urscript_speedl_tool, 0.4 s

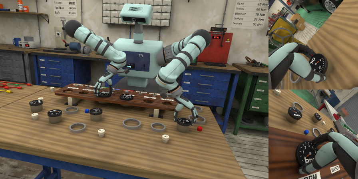R -143 319 909, 0 100 0, -79 0 -61, 73, tips 12 -3 105, 21 82 105, 5 82 105. L 234 346 685, 0 100 0, -97 0 26, 53, tips 13 -5 105, 20 -71 105, 6 -70 105. Base. Camera 390, 2 30 95, 100 -6 0

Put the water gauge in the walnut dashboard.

speedl(in_tool([0.002, 0.013, -0.044, 0.00, 0.00, 0.00]), a=5) # right
rq_move(0) # right
set_thumb([0.002, -0.015, -0.004]) # right
set_index([-0.002, 0.018, -0.003]) # right
set_middle([0.000, 0.017, 0.000]) # right
speedl(in_tool([0.000, -0.001, -0.003, 0.00, 0.00, 0.00]), a=5) # left
rq_move(141) # left
set_thumb([0.005, -0.071, -0.013]) # left
set_index([-0.002, 0.034, -0.002]) # left
set_middle([-0.002, 0.037, -0.005]) # left
set_base([0.000, 0.000, 0.000])
